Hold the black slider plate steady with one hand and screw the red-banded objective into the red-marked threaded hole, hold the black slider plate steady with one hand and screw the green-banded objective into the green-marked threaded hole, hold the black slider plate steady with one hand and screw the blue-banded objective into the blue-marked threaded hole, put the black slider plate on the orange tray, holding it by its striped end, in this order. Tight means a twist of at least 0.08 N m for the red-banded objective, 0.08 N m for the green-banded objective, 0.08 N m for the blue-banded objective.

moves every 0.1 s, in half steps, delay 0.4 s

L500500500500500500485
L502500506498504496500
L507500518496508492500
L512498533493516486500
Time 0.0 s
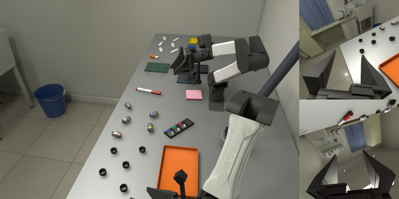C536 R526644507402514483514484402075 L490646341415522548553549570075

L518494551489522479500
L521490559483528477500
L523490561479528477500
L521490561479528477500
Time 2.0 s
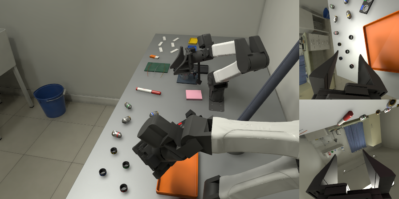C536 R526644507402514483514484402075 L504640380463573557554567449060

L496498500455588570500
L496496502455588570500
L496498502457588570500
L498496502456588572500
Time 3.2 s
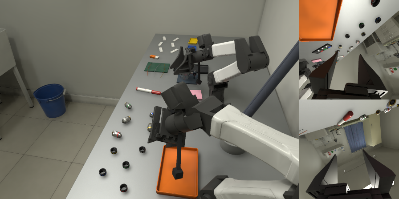C536 R526644507402514483514484402075 L504640380464573558411455501060

L540536584485530483500
L544534586485530483500
L546534588485530483500
L548534588483530483500
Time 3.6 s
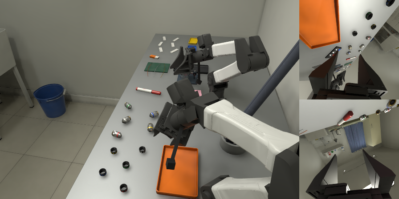C536 R526644507402514483514484402075 L509645390477580556414457526060

L550536588483532483500
L552538591483532483500
L554542587481530483500
L556544585479530485500
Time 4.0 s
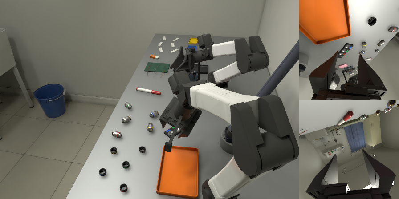C536 R526644507402514483514484402075 L518652406497587549417470548060

L554542581477532485500
L547536568481528487500
L534528552484520491500
L523518527488512493500
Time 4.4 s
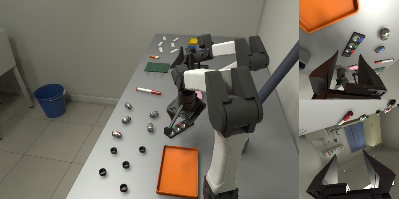C536 R526644507402514483514484402075 L528659424515592537427486566060

L511510513
hold
hold
L506508506500504498500
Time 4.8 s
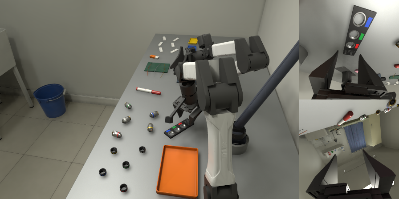C536 R526644507402514483514484402075 L536665436526594522438499578060

L510516510500504496500
L511526513500504494500
L511532513
L512528511500502498500
L508522504
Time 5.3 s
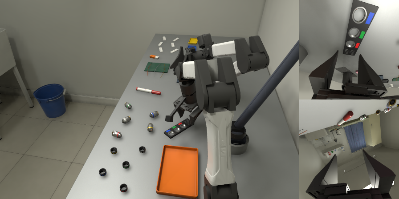C536 R526644507402514483515484402075 L537666437528594521439501579060

hold
hold
L504510498498500500460
L504510498498500500460
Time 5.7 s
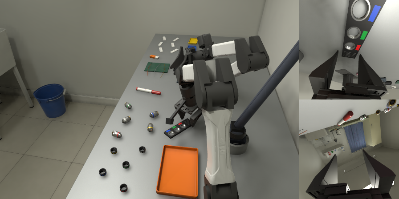C536 R526644507402514483514484402075 L538671439530593520440502580060

L500508502500500500460
L500508502500500500490
L504510502500502500490
L500510502500500500490
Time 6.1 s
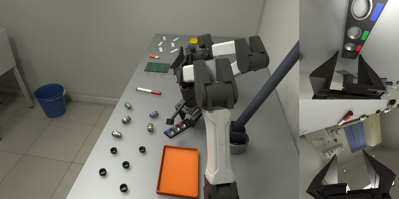C536 R526644507402514483514484402075 L539671439530593520440503580049

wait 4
R494496492498494498460 L500498502
R489490479494486496460 L498486502
R482480465492474492460 L500462502500500500500
R476476453490468490478 L496436504502496500500
R475474447489464487500 L490418502508488500500
R475476443489462485500 L480408495512480499500
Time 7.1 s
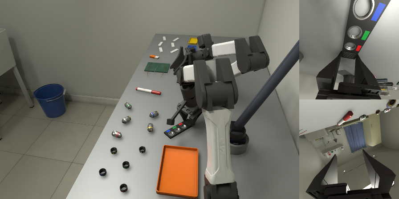C536 R526644506403514482516482403075 L539671439530593520440503580041

R475476445491462484500 L468406490514470499500
R474478449493464486500 L458412490514464499500
R478482459495470488500 L461418488514462499500
R483488471491480486500 L467426488512464499500
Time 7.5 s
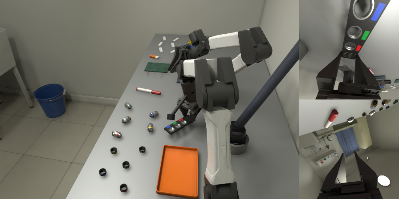C536 R522640498409518462533475409030 L538663438530593520437503578041

R493492484466498464500 L474442493510464498500
R496498494435514441500 L480456497508462500500
R500500500417526426500 L484468501508460500500
R502498496419526428500 L486474503508460500500
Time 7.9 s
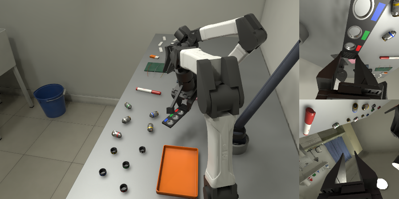C536 R516635488423523441551465421030 L531647436526591534422499562041

R507494480442512447500 L488478503508460498500
R512492457467494472500 L488480503508460498500
R523488431479482485500 L488480503510462496500
R532486409479474485500 L486482503510466496500
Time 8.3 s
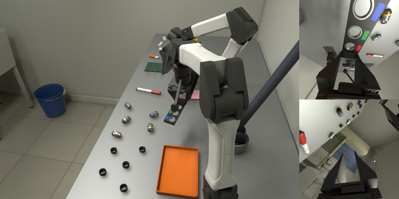C536 R515635486427525436527425440030 L528640435517589543409498541041

R539486398479470481500 L492482504510474498500
R537488400481470481500 L494486504508482500500
R530490417485474483500 L492488504
R521494441489480487500
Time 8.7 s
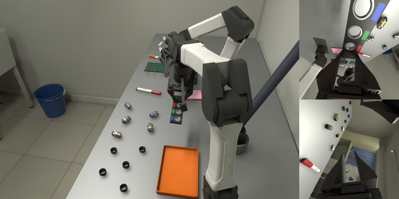C536 R518634479433523429505407464030 L526637436506587549401499515041

R512498469
R507500488498496498500
hold
hold
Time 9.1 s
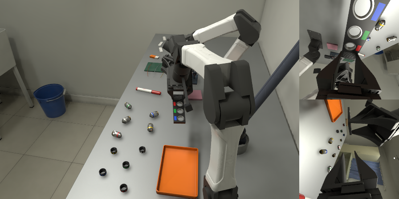C536 R524631459452520415499403478030 L525636436501585552400500502041

R501506488502498498497
R501512476504498496497
R502518458506500496500
R503520444504502496500
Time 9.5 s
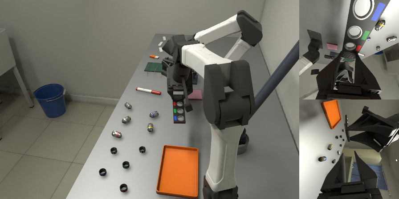C536 R526631456456519412497402480030 L525636436501585552400500502041

R503518436498502498500
R503518438494504500500
R503518446
R502516456498502498500
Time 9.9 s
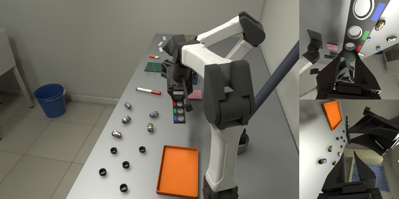C536 R526632451457521412496402478027 L525636436501585552400500502041

R502512468
R503510478
hold
R502508496
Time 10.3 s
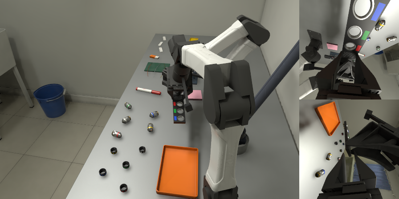C536 R526635439456519412495402481027 L525636436501585552400500502041

hold
R504510500504498502473
R502510500504498502500
hold
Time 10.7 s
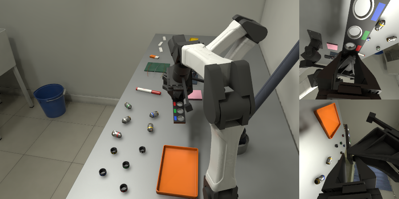C536 R526635434455518412494402482027 L525636436501585552400500502041

hold
R502516502
hold
hold
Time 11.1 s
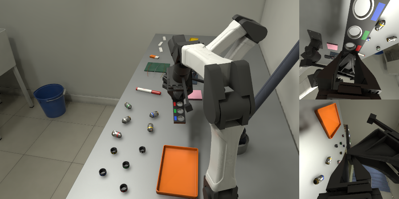C536 R526635434456517412496402483008 L525636436501585552400500502041

hold
L496488504504498502515
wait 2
L498490502504498500500
R500510500 L498484500
R500506500500500500500 L498476498
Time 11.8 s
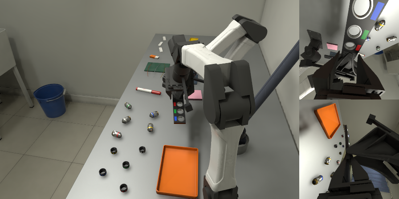C536 R526635434456518412496402482008 L525636436501585552400500502056

R502502500 L488472493500496500482
L471470489498488500500
L443478487498476500500
L417496486498468500500
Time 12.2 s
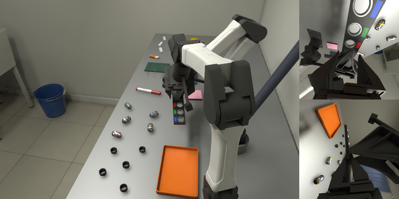C536 R526636434456519412494402482007 L525635436501585553400500502056

L401514485498462500500
L395520483498458498500
L397518487500456500500
L399518487502456500500
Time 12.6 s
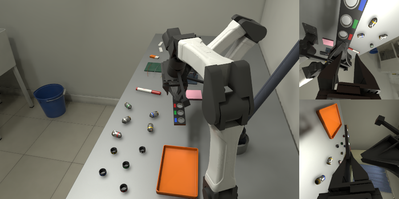C536 R526636434456519412494402482007 L517630434495585553400500491038

L409526486504458502500
L421540480504458502500
L433558477506458502500
L443574475506458502500
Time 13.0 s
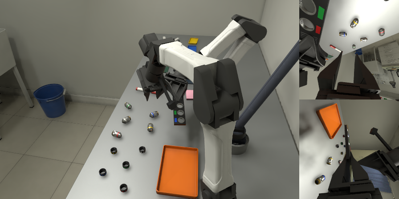C536 R526636434456519412494402482007 L497634431481586548407500464038

L449580474506458502500
L449576474508460502500
L449574476510460502500
L451574478510460502500
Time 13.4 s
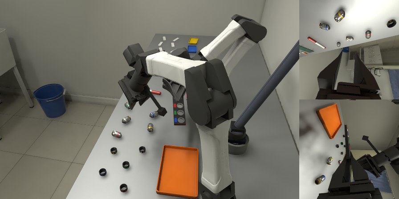C536 R526636434456519412494402482007 L482642428467583544421501439038

L459566480508466502500
L471550481504476502500
L483530485502484502500
L490516492
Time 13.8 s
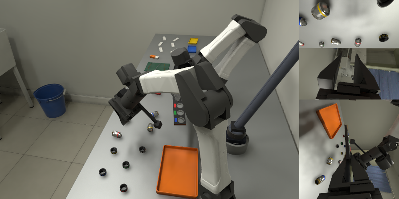C536 R526636434456519412494402482007 L472657423454580538440504420038

hold
hold
hold
L494514498
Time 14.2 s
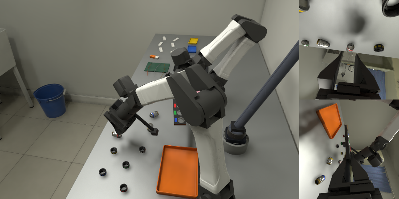C536 R526636434456519412494402482007 L467664421447578534453506412038

L490520498
L486524501
L484522507
L481524511
L479522513502500500500
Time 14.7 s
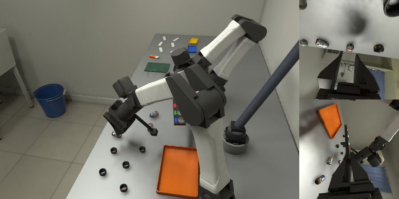C536 R526636434456519412494402482007 L467665421447578534453506412038

L481518511
L486510507
L492504506
hold
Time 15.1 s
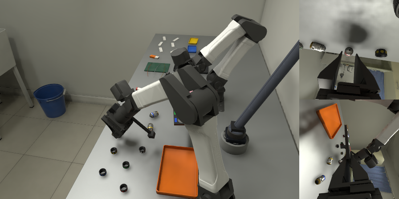C536 R526636434456519412494402482007 L464670422448579533454506412038

L496502504
L496502502502500500462
hold
L498502502
hold
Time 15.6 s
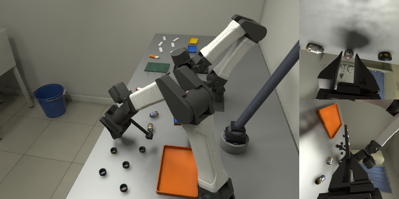C536 R526636434456519412494402482007 L462672423447578533454506412038

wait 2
L498488500
R500494500 L500474500
L504450498502500496500
R500492496 L510426500506498492500
L526422507511496483500
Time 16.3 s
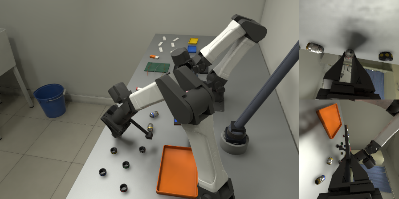C536 R526636434456519412494402482007 L462672423447578533454507412023

L540434510513492475500
L554450509514490467500
L558456505514488465500
L560456507512488463500
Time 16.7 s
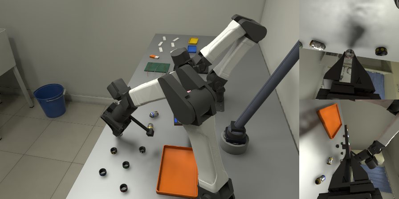C536 R527636434456519412494402482007 L464666422451581532454508411023

L556454507512488463500
L556454509510486464500
L556458509508484464500
L556458507508484462500
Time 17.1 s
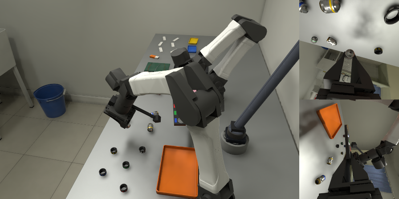C536 R527636434456519412494402482007 L474657422468588536463523410023

L556458505508484462500
L558460507506486462500
L552460504506488462500
L546458504506490460500
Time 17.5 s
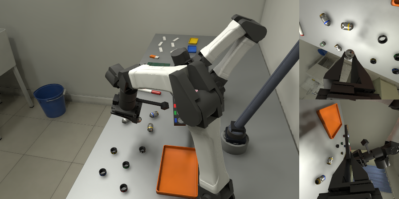C536 R527636434456519412494402482007 L486651423489592537479534408023

L548460506506494458500
L542464506506492458500
L540470504504492458500
L540472504502492458500
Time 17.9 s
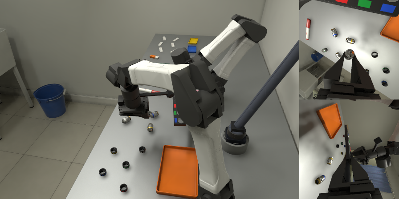C536 R527636434456519412494402482007 L497645423509592539498539408023

L540470504502492458500
L540466504504490458500
L538464504504488458500
L538468504502488456500
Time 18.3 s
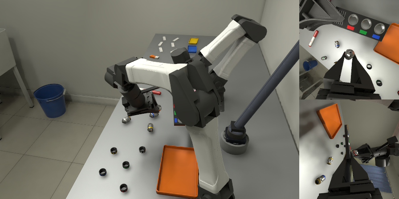C536 R527636434456519412494402482007 L506639423532585542514540409023

L538468504500488456500
L538470506500488458500
L536474504500486462500
L538486508499490470500
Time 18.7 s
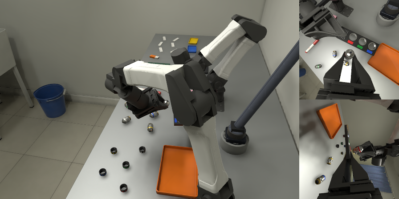C536 R527636434456519412494402482007 L514633424552573545529534411023

L537496512501494480500
L529502513503496488500
L517502511
L508498506
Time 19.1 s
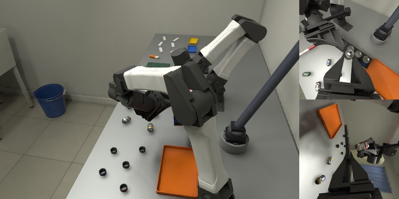C536 R527636434456519412494402482007 L521629424566557549544523413023

hold
hold
hold
L504498504
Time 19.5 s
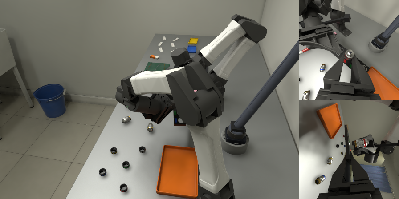C536 R527636434456519412494402482007 L526630426569551550548518414023

L506506506504500498500
L508510506504500496500
L508514508
L508514508
L506510504502500496500
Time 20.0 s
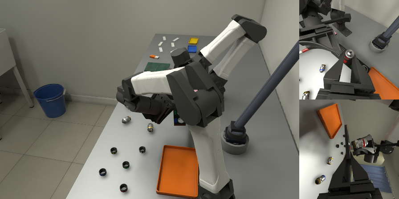C536 R527636434456519412494402482007 L526631427569552550548519414023

L504504502
hold
hold
L504502502500500496513
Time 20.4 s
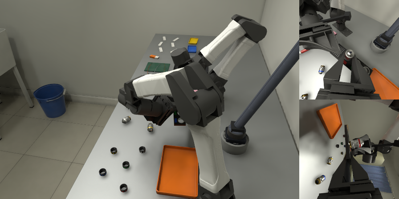C536 R527636434457519412494402482008 L527634428569551551548520415023

hold
hold
hold
L502498502500500500500
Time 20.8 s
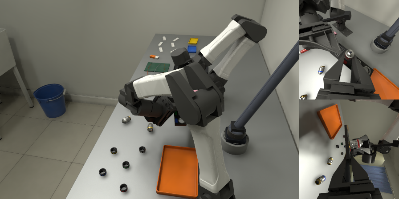C536 R527636434457519412494402482007 L528634428570550551548520415027

L504490500498500504500
L502486498491496512500
L500486496485490521500
L500490496479484527500
L502496496477482529500
L502498496475482529500
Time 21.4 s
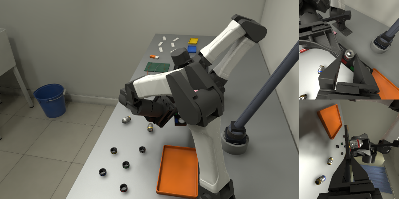C536 R527636434457519412494402482007 L528634427569552550549519415036

L502498498473482529500
L500496498475482529500
L500492498474482531500
L500490496474482531500
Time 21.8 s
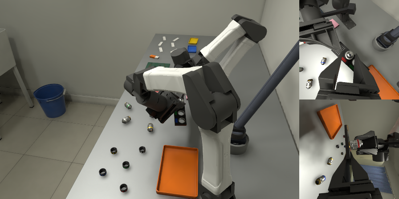C536 R527636434457519412494402482007 L528632427553570548554516418036

L500490496477482529500
L498496494477482527500
L498500494475482527500
L498506498479484523500
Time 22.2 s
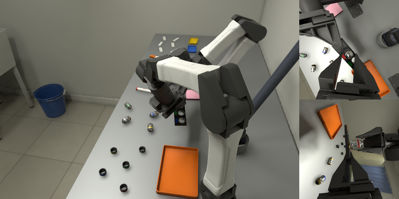C536 R527636434457519412494402482007 L528632427531587539562513422036

L500512502485490515500
L500516502
L502510502496498502500
L502504500
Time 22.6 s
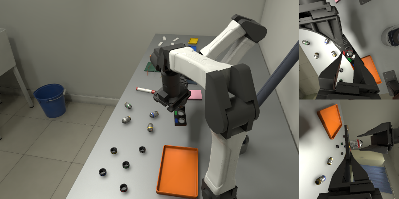C536 R527636434457519412494402482007 L528632426510596527568513428036

hold
hold
L500504500500500500477
L500502500500508504500
